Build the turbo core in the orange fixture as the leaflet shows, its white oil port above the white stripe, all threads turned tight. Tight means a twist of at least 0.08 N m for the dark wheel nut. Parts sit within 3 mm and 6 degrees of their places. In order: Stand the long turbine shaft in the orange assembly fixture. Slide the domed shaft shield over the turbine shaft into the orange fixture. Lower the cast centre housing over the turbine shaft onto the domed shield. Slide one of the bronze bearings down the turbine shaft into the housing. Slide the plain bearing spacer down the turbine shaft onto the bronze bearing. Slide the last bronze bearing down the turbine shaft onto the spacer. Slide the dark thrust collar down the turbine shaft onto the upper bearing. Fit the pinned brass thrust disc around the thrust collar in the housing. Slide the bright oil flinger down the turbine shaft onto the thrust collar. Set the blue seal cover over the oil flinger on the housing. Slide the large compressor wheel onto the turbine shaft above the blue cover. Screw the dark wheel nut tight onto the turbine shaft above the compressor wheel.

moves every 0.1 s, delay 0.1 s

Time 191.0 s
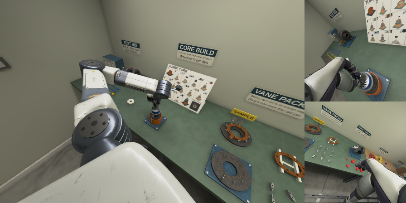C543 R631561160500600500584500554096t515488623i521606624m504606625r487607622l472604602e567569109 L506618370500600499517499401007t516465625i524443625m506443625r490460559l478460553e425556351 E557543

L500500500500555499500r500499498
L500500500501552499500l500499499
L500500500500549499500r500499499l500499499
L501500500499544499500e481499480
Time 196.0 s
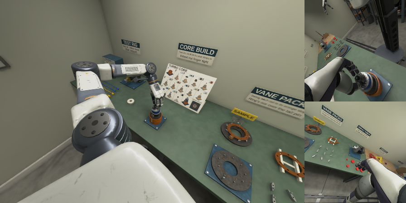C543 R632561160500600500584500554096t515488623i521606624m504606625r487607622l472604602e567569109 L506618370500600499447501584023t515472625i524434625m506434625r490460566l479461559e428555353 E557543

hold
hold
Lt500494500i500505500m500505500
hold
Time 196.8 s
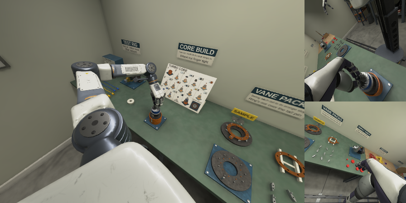C543 R631561160500600500584500554096t515488623i521606624m504606625r487607622l472604602e567569109 L506618370500600499446501584010t515466625i524441626m506441626r490460566l479461559e428555353 E557543

Li499501499m500506499
Lm500506500
Lt500497499i500504499m500501499
Lt501490498i499508499m500503498r500500499l500500499
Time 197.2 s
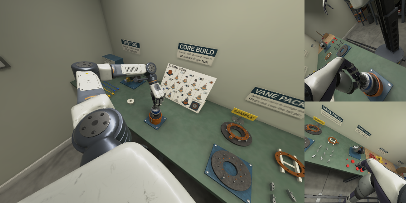C543 R631561160500600500584500554096t515488623i521606624m504606625r487607622l472604602e567569109 L506618370500600499447501584009t515469624i524443625m506446626r490460566l479461559e428555353 E557543

Lt501489497i499508498r500500497l501500497
Lt501489497m500504497
L499500500500504500500t501487496i498508497m499505497r500500497
L500500500500515500500t502487496i498509497m499506497r500500497l501500497
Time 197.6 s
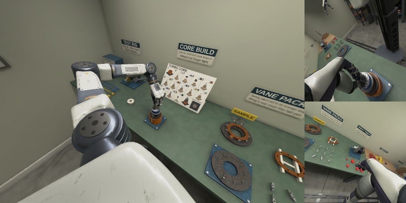C543 R631561160500600500584500554096t515488623i521606624m504606625r487607622l472604602e567569109 L506618370500600499447501585007t515467624i524444626m507445625r490460563l479461557e428555353 E557543

L500500500501528500500
L500500500501542500500r500500497e531494517
L500500500500549500500t501487496r500499497l500500498
Re499499499 L500500500500553500500e538492516
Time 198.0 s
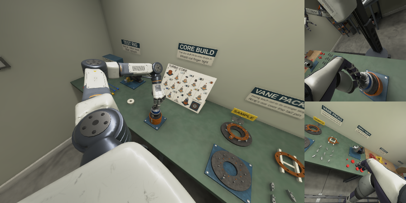C543 R631561160500600500584500554096t515488623i521606624m504606625r487607622l472604602e567570109 L506619370501600500490500600004t517465624i525445626m506447625r490460560l479461554e436555357 E557543

L500500500500553500500t498487496i497510496r500499497l500499498
L500499500500553500500t496485495i497511496m500504498r500499498
L499500500500549500500i496513495
L499500500500541500500t494483493i496514494m500504498r500499499l500499499
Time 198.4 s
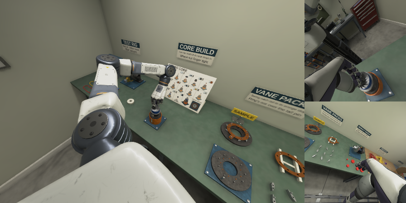C543 R631561160500600500584500554096t515488623i521606624m504606625r487607622l472604602e566569109 L506618370500600499561500579002t520464624i525444626m505449623r490459557l479460552e450551363 E557543

L499499500500529500500i496515494m500503499r500499499e510495502
L500499500500515500500t492483494
L500500501t490484494m501500500r499499499l500499499
hold
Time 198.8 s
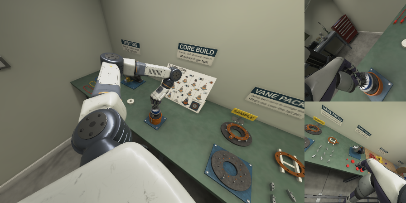C543 R631561160500600500584500554096t515488623i521606624m504606625r487607622l472604602e566569109 L506618370500600499585500553001t522464624i524443627m505452623r490458556l478459551e454550364 E557543

Lt488484493m501499500
Lt491486495i498514495
L499500501t495494498i499506498
Lt500501500i499499500m500499500
Lt500503500i499497500m500497500
Lt499505500i500496500m500495501
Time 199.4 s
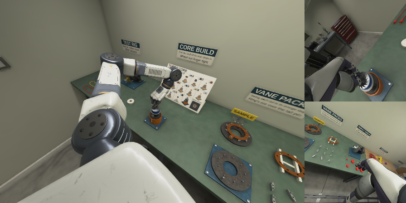C543 R631561160500600500584500554096t515488623i521606624m504606625r487607622l472604602e566569109 L506618370500600499584500553002t523464624i524442627m506451623r490457556l478458551e454550364 E557543

Lt495514501i500487500m500482502r500501504l500500502
L499500501t493514500i499488498m500478502l500501504
Lt494507501i499492499m501475503r500502507l501502506
Lt496500500i500499499m501490501r500501504l501501503
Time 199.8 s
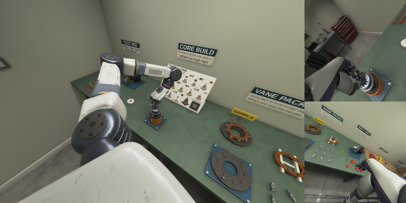C543 R631561160500600500584500554096t515488623i521606624m504606625r487607622l472604602e566569109 L506618370500600499585500553031t518478624i523430626m505433624r490458559l478459553e454550364 E557543

Lm501500501r500500504l500500502
Lr500500502l500500502
Lr500500502
L500499500t499500500r500500502
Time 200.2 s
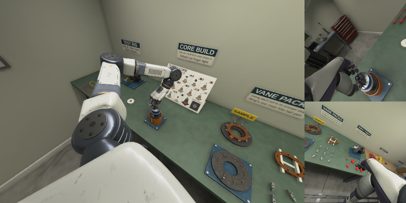C543 R631561160500600500584500554096t515488623i521606624m504606625r487607622l472604602e566569109 L506618370500600499584500553031t516476624i524430626m507429625r490459563l478460556e454550364 E557543

Lr500500502l500500501
hold
Lr500501501
hold
Ll501501501
L500497500
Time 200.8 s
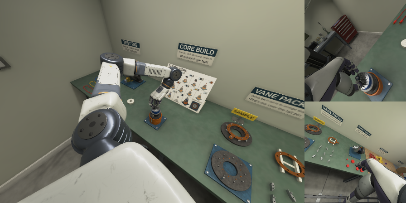C543 R631561160500600500584500554096t515488623i521606624m504606625r487607622l472604602e566569109 L506618370500600499584500554030t515476624i524430626m507430625r490460566l478460558e454550364 E557543

L500488500
L499478500500496500500
L496471500500486500500
L492469500500475501500
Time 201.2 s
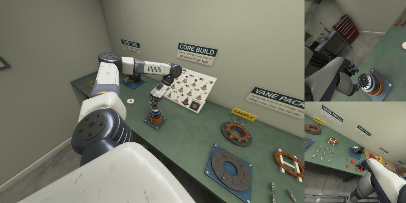C543 R631561160500600500584500554096t515488623i521606624m504606625r487607622l472604602e566569109 L506611370500600499582500557030t515476624i524430626m507430625r490460566l479461559e453549363 E557543

L486472500500468501500e476497492
L480477500500465500500e468501489
L475484500500465500500
L473490500500468500500
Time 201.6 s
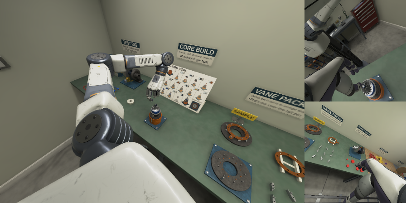C543 R631561160500600500584500554096t515488623i521606624m504606625r487607622l472604602e566569109 L499601370500600500548500588030t515476624i524430626m507430625r490460566l479461559e443549360 E557543

L476497500500474500500
L480502499500481500500
L487504499500489500500
L493504500500495501500
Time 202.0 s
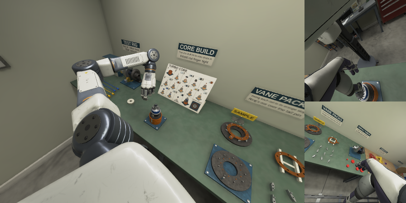C543 R632561160500600500584500554096t515488623i521606624m504606625r487607622l472604602e566569109 L490600370501600500516500599030t515476624i524430626m507430625r490460566l479461559e430554354 E557543

hold
hold
L500500500500500500500
hold
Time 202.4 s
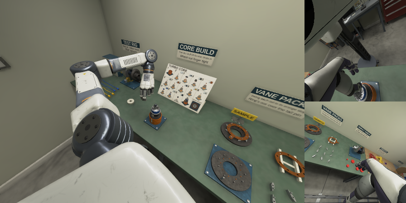C543 R631561160500600500584500554096t515488623i521606624m504606625r487607622l472604602e566569109 L489600370500600500514500599030t515476624i524430626m507430625r490460566l479461559e428555353 E557543

hold
hold
hold
hold
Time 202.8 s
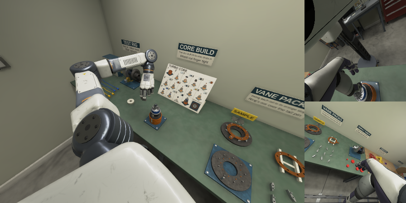C543 R631561160500600500584500554096t515488623i521606624m504606625r487607622l472604602e566569109 L489600370500600500514500599030t515476624i524430626m507430625r490460566l479461559e428555353 E557543

hold
hold
hold
hold
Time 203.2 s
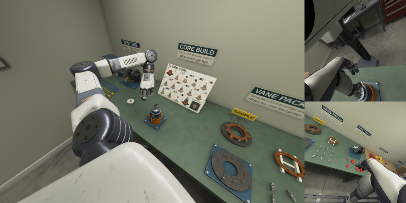C543 R631561160500600500584500554096t515488623i521606624m504606625r487607622l472604602e566569109 L489600370500600500514500599030t515476624i524430626m507430625r490460566l479461559e428555353 E557543

done
